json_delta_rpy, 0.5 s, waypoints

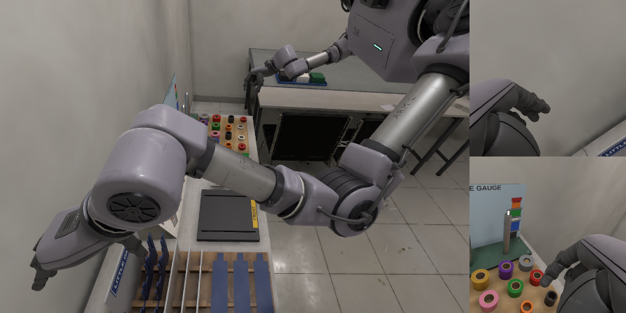R 300 -414 1113, 27 22 -94, 57 -82 -2, 31, tips 15 15 124, 23 78 126, 5 44 74, -11 41 66, -27 38 59. L 617 442 1265, 1 -2 -100, -100 1 -1, 96, tips 15 12 123, 26 -105 124, 5 -106 125, -16 -106 122, -40 -102 103. Base. Camera 440 615 1633, -7 -73 -68, -100 3 7

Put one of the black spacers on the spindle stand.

{"right": {"position": {"x": -2.1, "y": -0.6, "z": -0.4}, "rotation": {"roll": 0.0, "pitch": 0.1, "yaw": 0.0}, "grip": 0.33, "thumb": {"thumb_x": 0.1, "thumb_y": -0.1, "thumb_z": 0.0}, "index": {"index_x": 0.1, "index_y": 0.2, "index_z": 0.0}, "middle": {"middle_x": 0.0, "middle_y": 0.0, "middle_z": 0.1}, "ring": {"ring_x": 0.1, "ring_y": 0.2, "ring_z": 0.1}, "little": {"little_x": -0.1, "little_y": 0.2, "little_z": 0.5}}, "left": {"position": {"x": -1.9, "y": -0.6, "z": -1.6}, "rotation": {"roll": 0.0, "pitch": 0.1, "yaw": 0.0}}, "base": {"forward": 39.3, "left": 9.6, "turn_left": 0.0}}
